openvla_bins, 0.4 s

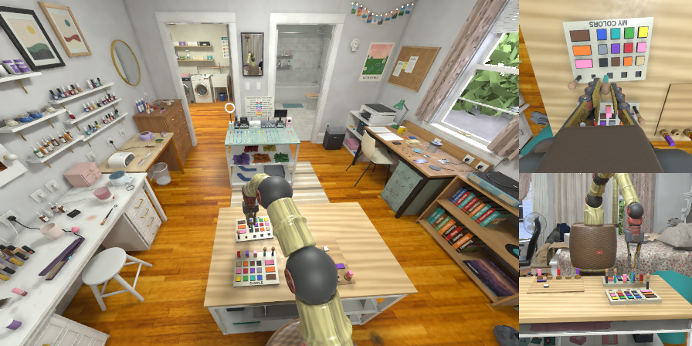R -51 316 1103, 1 80 60, 99 -9 9, 19. Base. Camera 1092, 0 -79 -62

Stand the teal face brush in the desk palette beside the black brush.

100 137 129 128 127 127 22 128 128 128
